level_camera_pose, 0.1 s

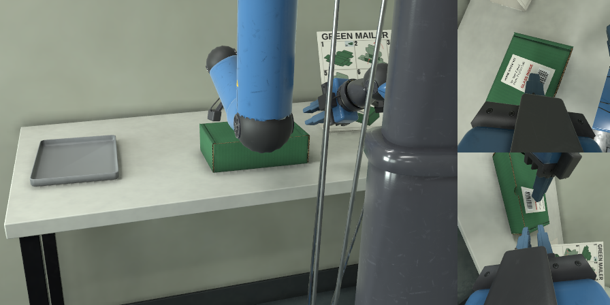R 192 397 1249, -52 53 67, -13 -83 55, 18. L 82 434 1317, 42 76 49, 43 31 -85, 0. Base. Camera 537, 0 36 93, 100 0 0
R548599562448553567487417555018 L520608579542576549543531415000 B500500500

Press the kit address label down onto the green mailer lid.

L521611579542576549543530415000
